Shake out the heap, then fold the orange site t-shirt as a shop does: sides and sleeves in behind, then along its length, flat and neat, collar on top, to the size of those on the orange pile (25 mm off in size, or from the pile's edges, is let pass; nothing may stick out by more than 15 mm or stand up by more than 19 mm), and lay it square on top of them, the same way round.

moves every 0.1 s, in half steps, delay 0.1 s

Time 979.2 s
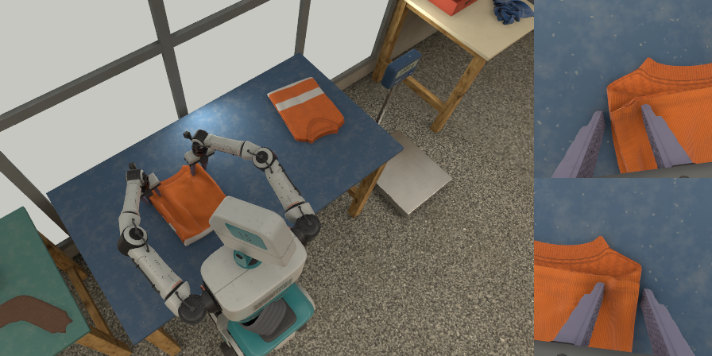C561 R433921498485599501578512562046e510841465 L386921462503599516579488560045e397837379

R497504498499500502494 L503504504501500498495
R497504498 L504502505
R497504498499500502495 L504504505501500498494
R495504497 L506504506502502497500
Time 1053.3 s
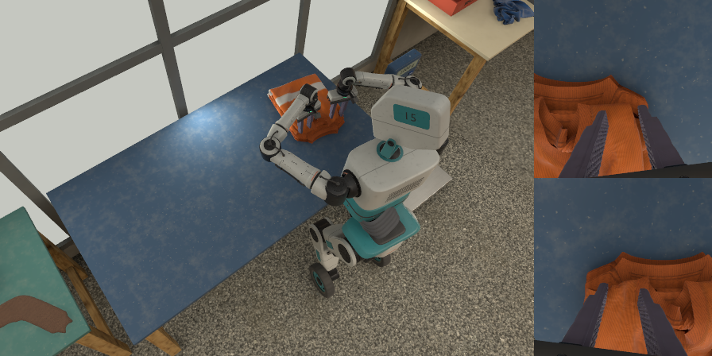C561 R597901568497600499405497468041e672851570 L558902548505600503420506441041e516850483

L500502500
R503502499 L502502501499500502500
R504506500501500498500 L503504499498500503500
R504508500 L501504498
R503508499501500498503 L501506498498500503500
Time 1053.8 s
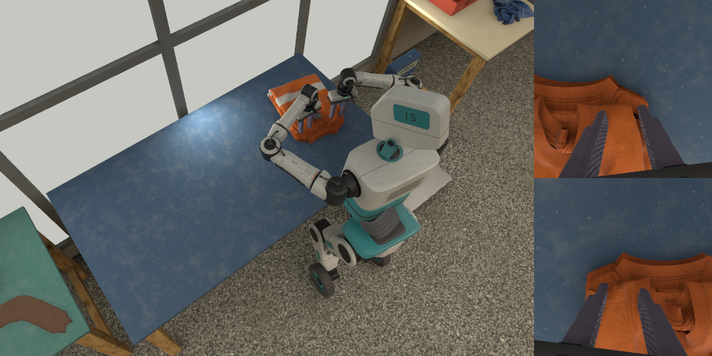C561 R597902568498600500405498468041e672851570 L558903548503600502420504441041e516850484

R503510499501500498500 L500510500498500503500
R503512499501500498500 L502510501
R500512500 L500510500499500502500
R500510500 L501510498
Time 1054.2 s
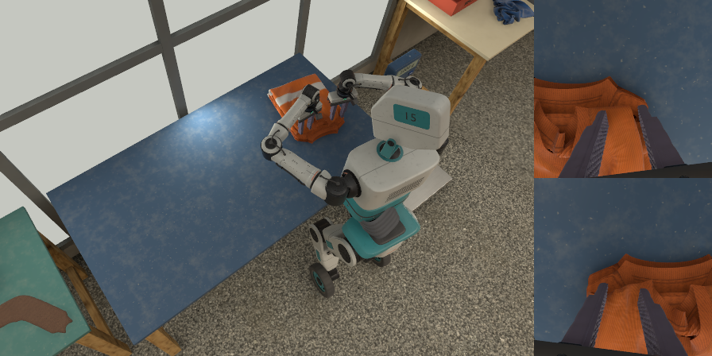C561 R598905568499600500405499468044e672852570 L558905548501600501420502441041e517850485

R500510500 L501510498
R500512500 L500510500
R500512500 L500510500
R502510501 L500512500499500502500
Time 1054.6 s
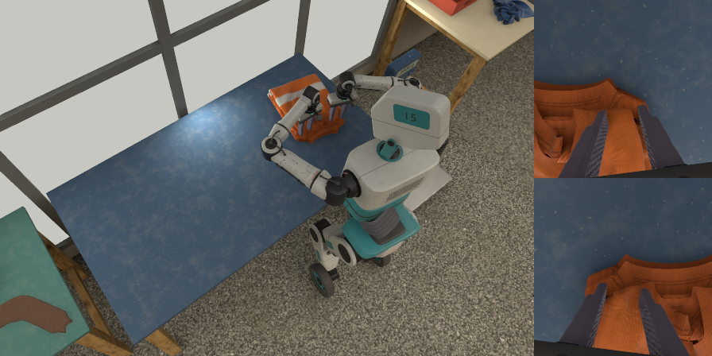C561 R598907568499600500405499468044e672854570 L558907547501600501420501441041e517852485

R500510500 L500510500
R500512500 L500510500
R500512500 L500510500
R500512500500500500497 L500510500
